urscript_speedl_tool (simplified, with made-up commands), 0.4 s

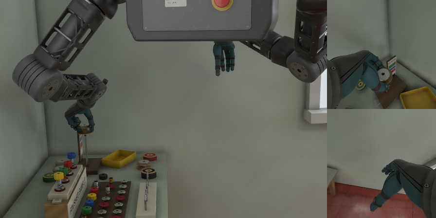R 201 224 1631, 0 100 0, 33 0 94, 96, tips 15 -12 123, 21 106 124, 4 106 125, -13 107 122. L -309 424 1643, 15 91 38, 94 -1 -35, 36, tips 15 -14 125, 24 -73 125, 7 -58 125, -10 -42 57. Base. Camera 591, -1 21 98, 100 3 0

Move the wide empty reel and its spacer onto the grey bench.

right: speedl(in_tool([0.000, 0.000, 0.000, 0.00, 0.00, 0.00]), a=5)
right: rq_move(0)
right: set_thumb([0.000, 0.000, 0.000])
right: set_index([0.000, 0.000, 0.000])
right: set_middle([0.000, 0.000, 0.000])
right: set_ring([0.000, 0.000, 0.000])
left: speedl(in_tool([0.005, 0.168, 0.008, 0.00, 0.00, 0.00]), a=5)
left: rq_move(197)
left: set_thumb([0.000, 0.000, 0.000])
left: set_index([0.000, 0.000, 0.000])
left: set_middle([0.000, 0.000, 0.000])
left: set_ring([0.000, 0.000, 0.000])
set_base([0.000, 0.000, 0.000])
